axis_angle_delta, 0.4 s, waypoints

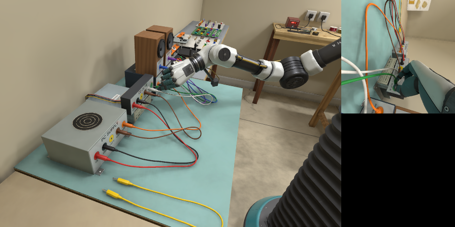R 664 -407 82, 73 -40 -56, 52 85 7, 0, tips 13 37 124, 17 58 125, 7 45 63, -10 43 56, -22 42 51. Base. Camera 806 275 464, -21 -78 -59, -97 22 6

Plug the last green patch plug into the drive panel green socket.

position: 0.2 -0.2 0.1; rotation: 0.60 0.79 -0.13 0.6; thumb: 0.2 0.7 -0.2; index: 0.1 -0.7 -0.2; middle: 0.0 -0.1 0.1; ring: 0.0 0.0 0.1; little: 0.1 0.0 0.0
base: 0.0 0.0 0.0
